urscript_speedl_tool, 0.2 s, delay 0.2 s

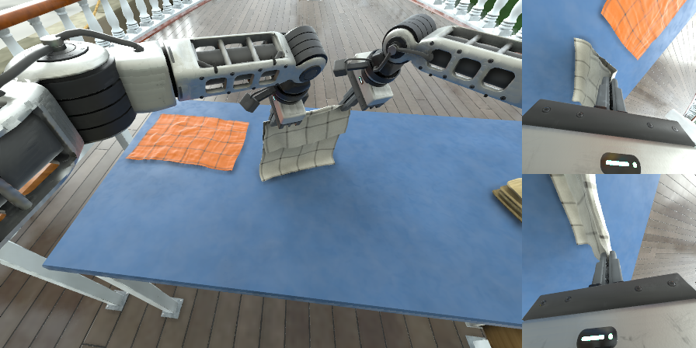R 219 329 510, -15 89 44, -27 -46 84, 3. L 32 330 448, -15 89 44, -28 -46 84, 2. Base. Head -3 50. Camera 1335, 0 77 64, 100 0 0

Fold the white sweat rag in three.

speedl(in_tool([0.000, 0.016, 0.073, -0.15, -0.01, 0.01]), a=5) # right
rq_move(242) # right
speedl(in_tool([-0.002, 0.018, 0.075, -0.15, -0.01, 0.00]), a=5) # left
rq_move(255) # left
set_base([0.000, 0.000, 0.00])
set_head([0.00, 0.00])
